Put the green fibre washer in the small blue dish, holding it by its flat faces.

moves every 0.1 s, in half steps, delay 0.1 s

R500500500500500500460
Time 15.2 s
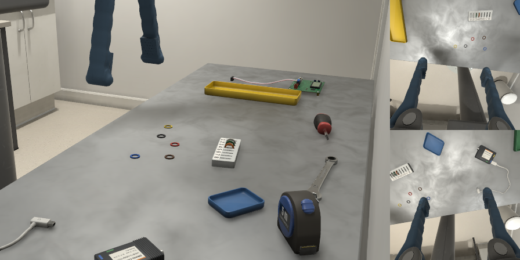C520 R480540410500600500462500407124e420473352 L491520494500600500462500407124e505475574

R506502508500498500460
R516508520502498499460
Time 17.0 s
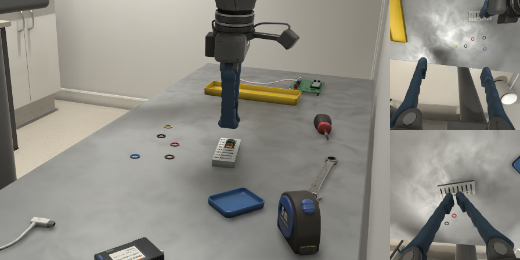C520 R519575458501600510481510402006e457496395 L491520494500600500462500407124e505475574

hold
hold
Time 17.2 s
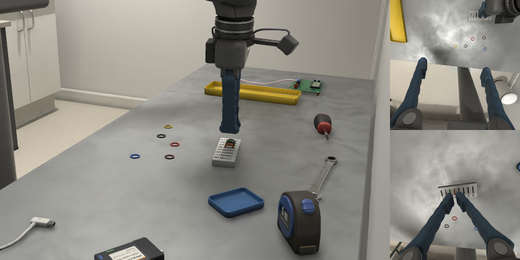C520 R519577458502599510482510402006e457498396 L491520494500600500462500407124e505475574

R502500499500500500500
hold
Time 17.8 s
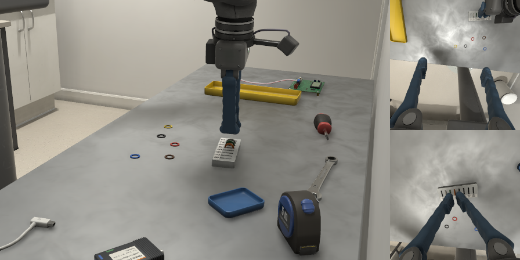C520 R519577458502599510482510402006e458498396 L491520494500600500462500407124e505475574

R504538502
R502542503
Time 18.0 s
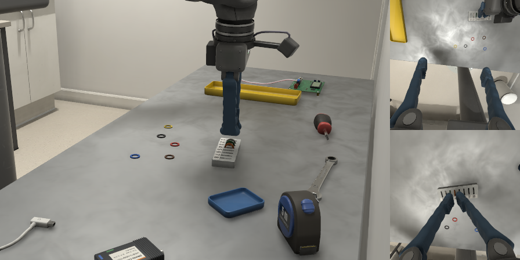C520 R519578458502599510482510402006e458499396 L491520494500600500462500407124e505475574

R501534502
R497524499
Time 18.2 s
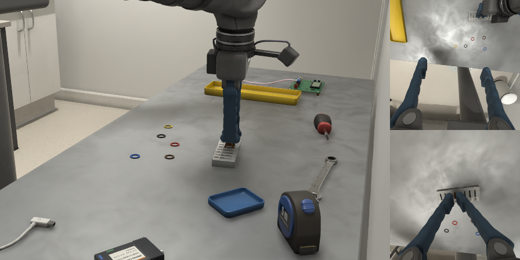C520 R520581459502599510482510402006e458501397 L491520494500600500462500407124e505475574

R497516499502500499500
R494512502
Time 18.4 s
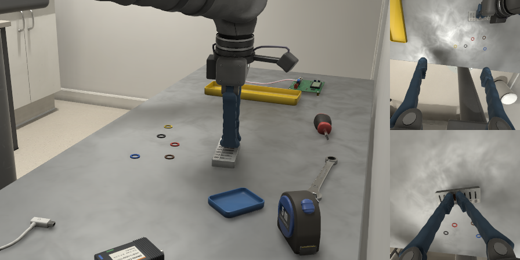C520 R519584459502599510482510402006e458502397 L491520494500600500462500407124e505475574

R496508501
R499506498
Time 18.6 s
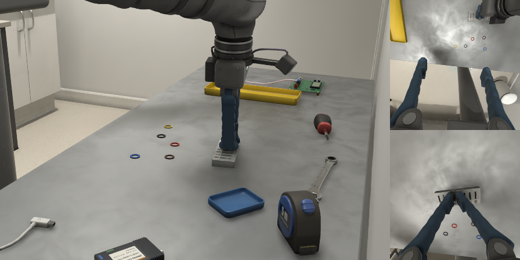C520 R519585459502599511482511402006e457503397 L491520494500600500462500407124e505475574

R503504498
R505504497
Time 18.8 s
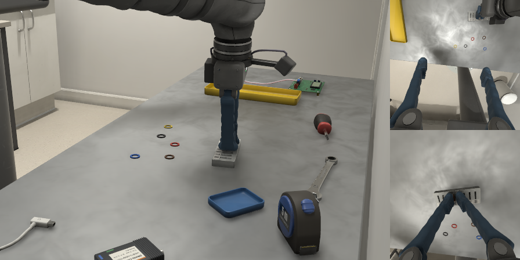C520 R519585459502599511482511402006e457503397 L491520494500600500462500407124e505475574

R504504499
hold
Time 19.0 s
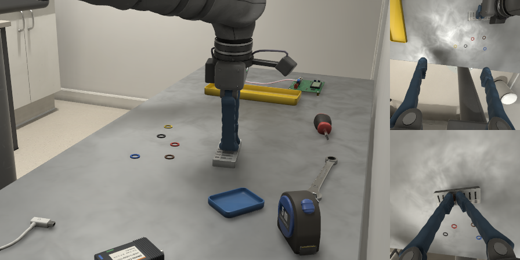C520 R519585459502599511482511402006e457503397 L491520494500600500462500407124e505475574

hold
R500504500498500501494
hold
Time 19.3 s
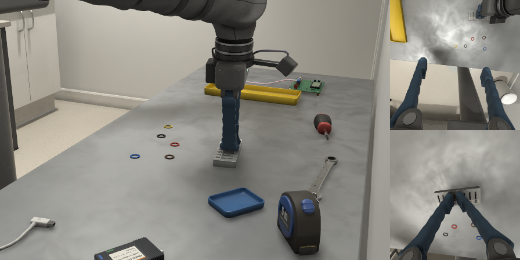C520 R519585459502599511482511402006e457503397 L491520494500600500462500407124e505475574

hold
hold
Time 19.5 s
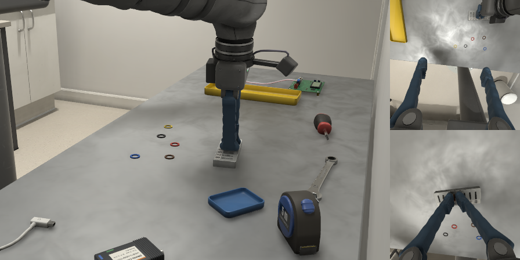C520 R519585459502599511482511402001e457503397 L491520494500600500462500407124e505475574

R500504500500500500500
hold
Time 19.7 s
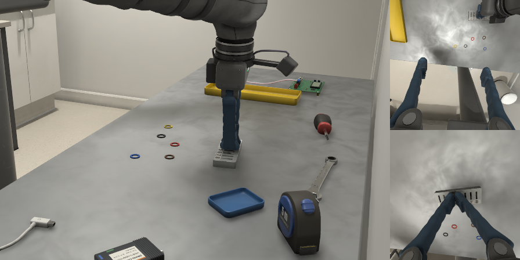C520 R519585459502599510482511402001e457503397 L491520494500600500462500407124e505475574

hold
R500498500
R500490500
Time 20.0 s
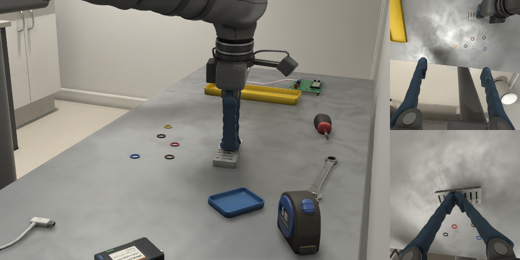C520 R520585459502599511482511402001e457503397 L491520494500600500462500407124e505475574

R499482498
R499478498
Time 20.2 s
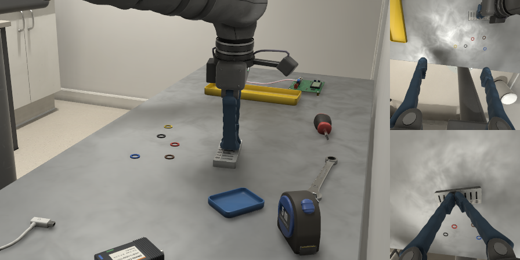C520 R520585459502599511482511402001e457503397 L491520494500600500462500407124e505475574

R499482491
R499488484
